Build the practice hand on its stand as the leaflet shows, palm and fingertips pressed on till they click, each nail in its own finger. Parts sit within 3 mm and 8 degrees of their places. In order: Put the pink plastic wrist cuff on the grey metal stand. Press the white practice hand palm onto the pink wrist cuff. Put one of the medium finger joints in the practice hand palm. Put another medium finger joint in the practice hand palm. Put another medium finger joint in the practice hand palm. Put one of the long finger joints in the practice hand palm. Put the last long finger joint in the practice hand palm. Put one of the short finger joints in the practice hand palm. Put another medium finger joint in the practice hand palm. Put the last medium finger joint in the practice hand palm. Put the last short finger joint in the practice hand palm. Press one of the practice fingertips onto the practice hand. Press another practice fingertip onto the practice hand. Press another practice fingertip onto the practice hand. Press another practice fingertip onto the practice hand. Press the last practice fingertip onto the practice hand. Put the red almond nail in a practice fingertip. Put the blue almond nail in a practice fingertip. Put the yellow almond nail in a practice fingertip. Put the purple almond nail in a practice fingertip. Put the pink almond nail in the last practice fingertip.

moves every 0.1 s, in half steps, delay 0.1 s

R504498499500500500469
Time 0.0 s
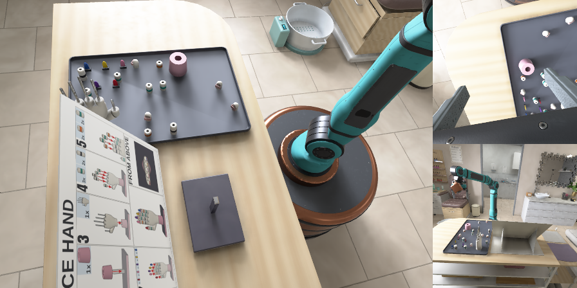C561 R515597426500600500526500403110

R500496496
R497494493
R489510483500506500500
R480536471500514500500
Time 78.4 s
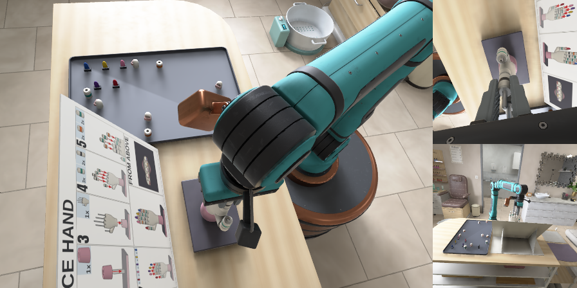C561 R526620287500600500403500477016

hold
hold
hold
R503494501
R503478501
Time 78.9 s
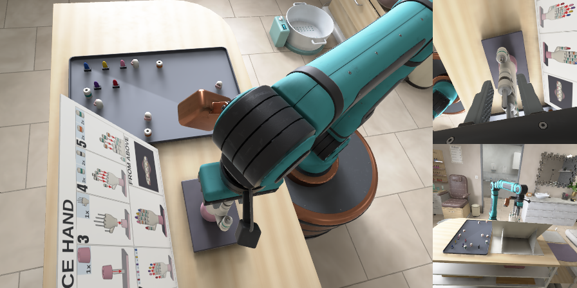C561 R526620287500600500403500477035

R501454504
R502422510
R503396518
R505386536
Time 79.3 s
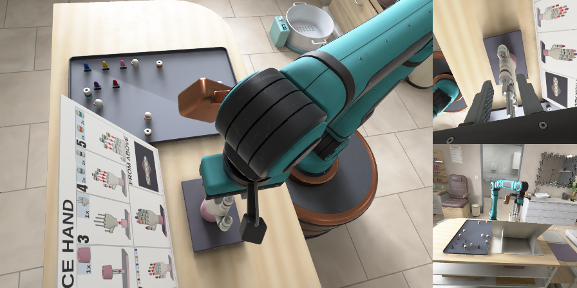C561 R526611288500600500403500477035

R509392558
R510424588
R506460611
R496500624
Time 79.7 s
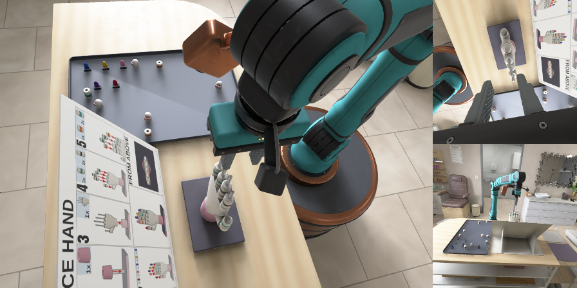C561 R527595298500600500403500477035

R483524629
R471540627
R463548623
R460552620
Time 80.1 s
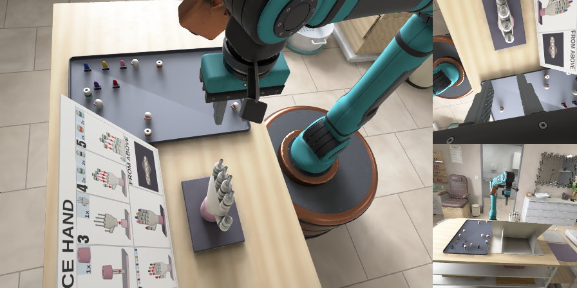C561 R524599319500600500403500477035

R458554619
R453556618
R452558617
R450560615
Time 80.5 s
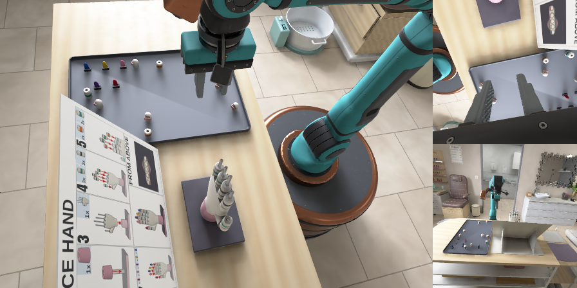C561 R516609339501600499403501477035

R449560614
R448562612
R448560612
R448562612
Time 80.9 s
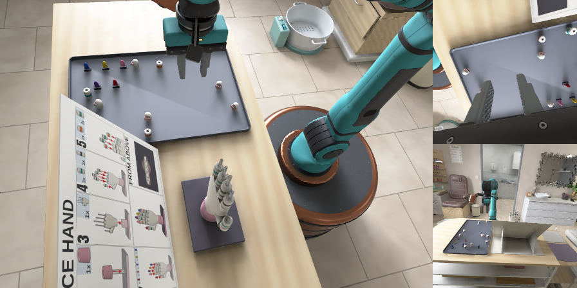C561 R506621360501600500403501477035

R448562612
R448564612
R450564611501500502500
R450566609
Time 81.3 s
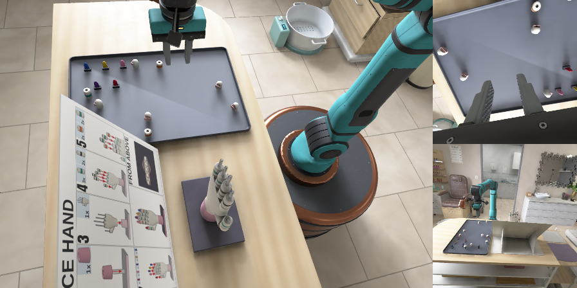C561 R498630377501600500403500477035

R449568607
R452572604
R454574599
R463572583
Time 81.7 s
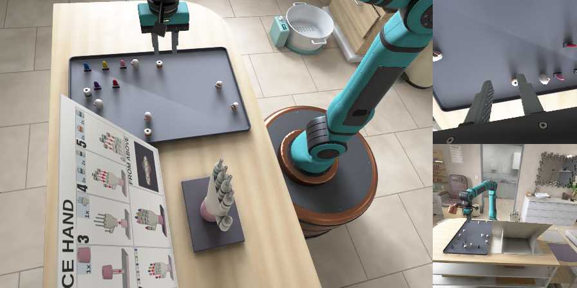C561 R489642395500600499403500477035

R471566565
R483554539
R492540518
R498522505
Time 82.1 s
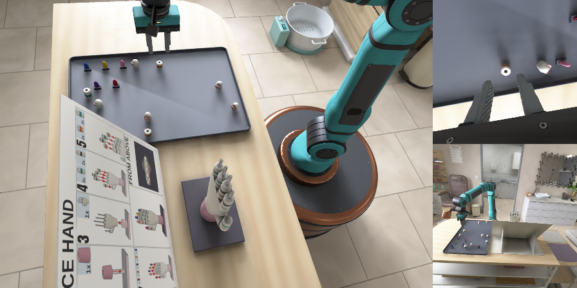C561 R484654406500600499403500477035

hold
hold
R502498499
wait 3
R503498497
R504498494
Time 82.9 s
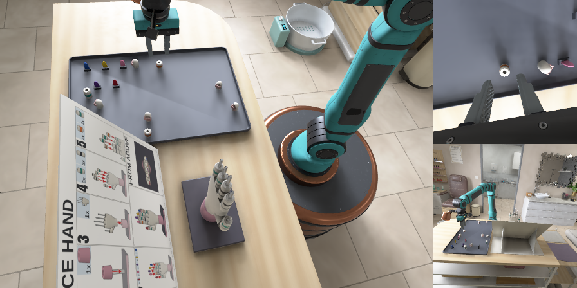C561 R484655406500600500403500477035

hold
hold
hold
R502518499
R501540497
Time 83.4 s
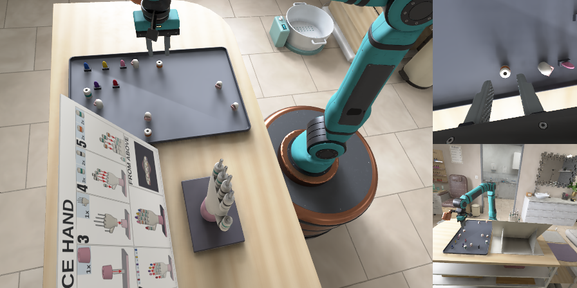C561 R484655405500600500403500477035

R501556497
R501556497
R502542499
R502528499
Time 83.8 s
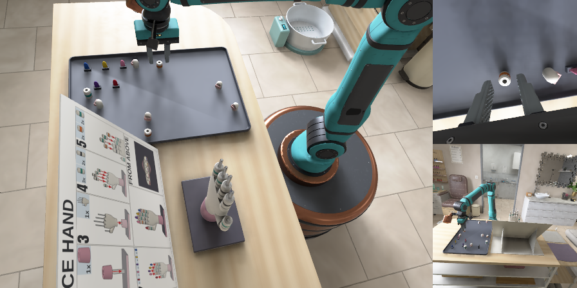C561 R484664405500600500403500477035

hold
hold
R504498499
R504498499501502502474
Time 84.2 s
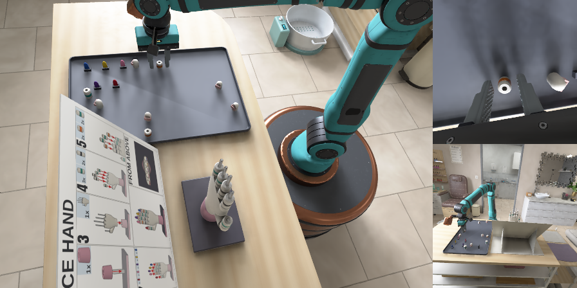C561 R484667405500600500403500477035

hold
hold
hold
R502494499
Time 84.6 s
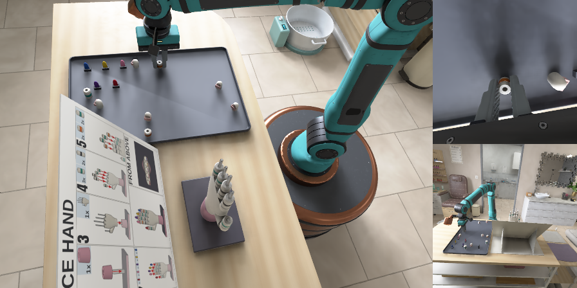C561 R484667405499600500402499478016

R503476497
R505454492
R512426474
R518406452
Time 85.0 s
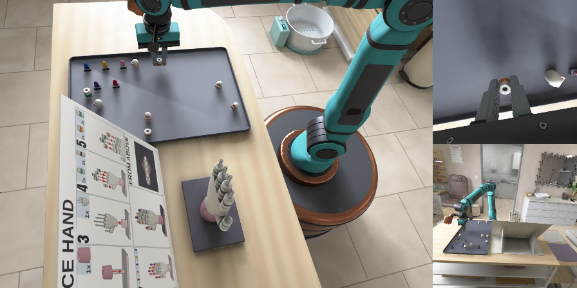C561 R484663405499600500402499478016

R526398428
R535402412
R539412400499498498500
R542420392
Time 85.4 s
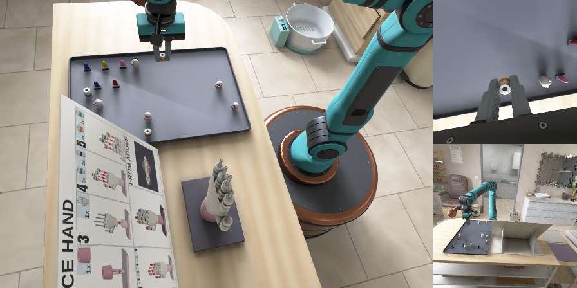C561 R489647393499600501402499478016

R545428387
R545434382
R547438382
R546442380
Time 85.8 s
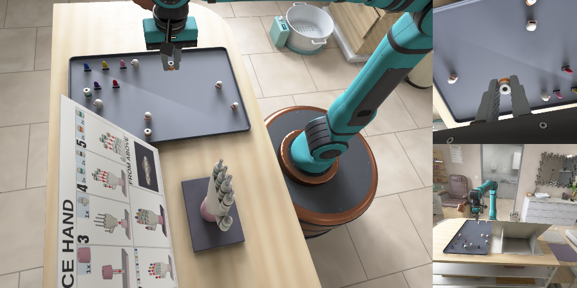C561 R496635374499600501403500478016

R546444380
R545446378
R545448378
R547448377
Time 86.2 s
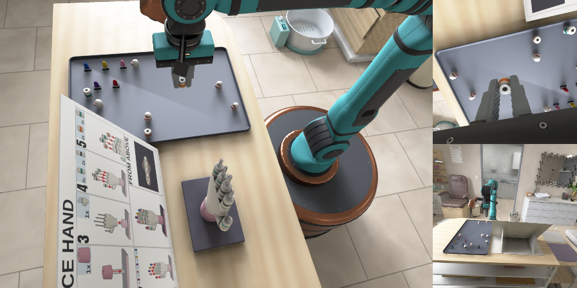C561 R504625353499600501403500477016

R547448377
R547448377
R547448377
R547450377
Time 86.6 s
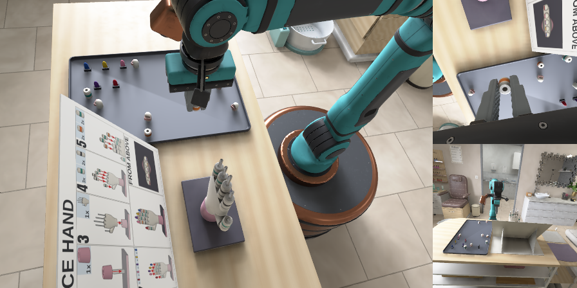C561 R513616330499600501403499477016

R547454382
R543458387
R538468402
R530476420
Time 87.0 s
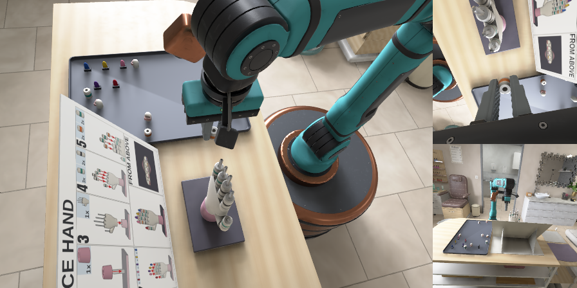C561 R519609312499600501403499477016

R521490447
R512500470
R506504487
hold
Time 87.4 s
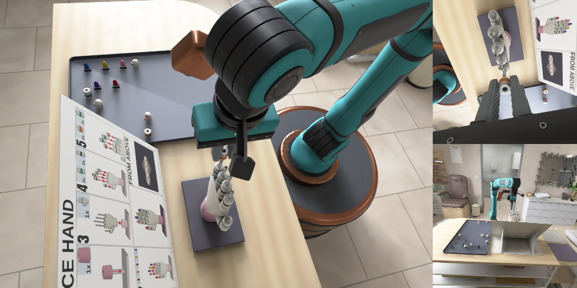C561 R523608303500600500403500477016

hold
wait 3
R501500504
R502500506
hold
